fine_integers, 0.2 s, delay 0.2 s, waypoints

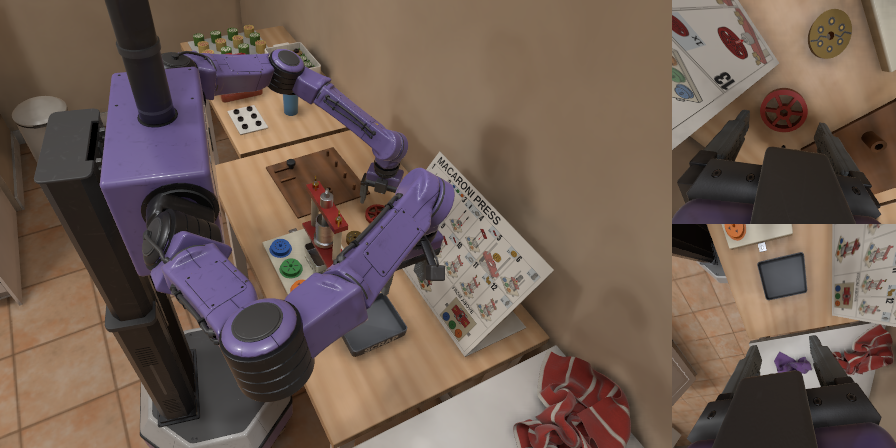R 439 -300 1108, -1 0 -100, 98 21 -1, 70. L 573 147 839, 0 0 -100, -83 55 0, 94. Base. Camera 159 -769 1825, 20 64 -74, 97 -24 5
43924,-30033,110786,-19763,-24346,35,6978,57335,14709,83930,14839,-27674,31,9367,0,0,0

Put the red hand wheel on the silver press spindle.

44001,-29956,110712,-19919,-24241,62,6978,57335,14709,82930,14802,-27702,44,9400,-10,0,6
